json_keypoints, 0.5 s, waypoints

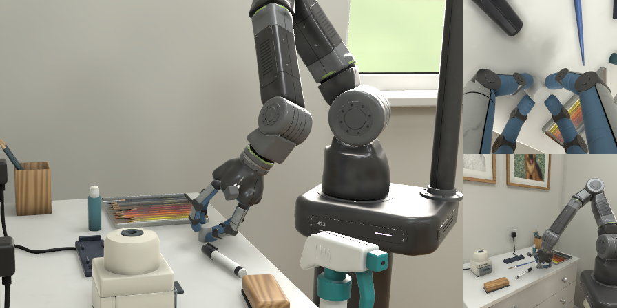R 352 -181 25, 15 -53 -83, -52 -76 39, 26, tips 0 -22 145, 20 0 145, 0 20 144, -20 0 145. Camera 1487 440 438, -87 -44 -21, -46 89 3
{"arm": {"points": [334.2, -116.7, 124.7, 364.0, -163.5, 15.9, 340.2, -198.2, 33.9], "thumb": [0.0, -22.3, 144.8], "index": [20.0, -0.1, 144.6], "middle": [0.0, 19.6, 144.3], "ring": [-20.0, -0.1, 144.6]}}

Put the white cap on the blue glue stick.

{"arm": {"points": [334.2, -116.6, 125.3, 359.6, -169.8, 19.8, 344.7, -191.7, 31.1], "thumb": [0.0, -19.8, 143.8], "index": [14.2, -0.1, 142.3], "middle": [0.0, 15.3, 142.6], "ring": [-15.0, -0.1, 142.7]}}
